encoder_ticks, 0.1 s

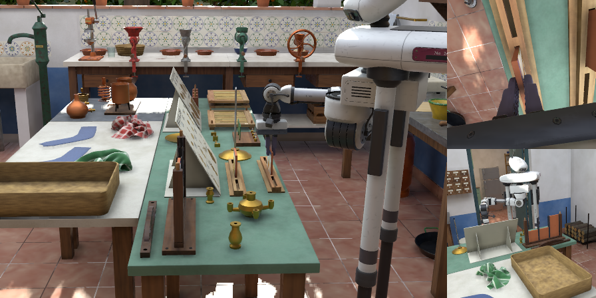R joints 96 94 -88 114 -86 91 -103, 589 -291 98, 0 -2 -100, 87 50 -1, 10. Torso joints 568. Base. Camera -144 1582 690, 43 -86 -28, -89 -45 1
3145,3116,1052,3339,1066,3084,882,10,568,0,0,2048

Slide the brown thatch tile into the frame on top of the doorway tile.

3145,3116,1052,3340,1067,3084,882,0,568,0,0,2048
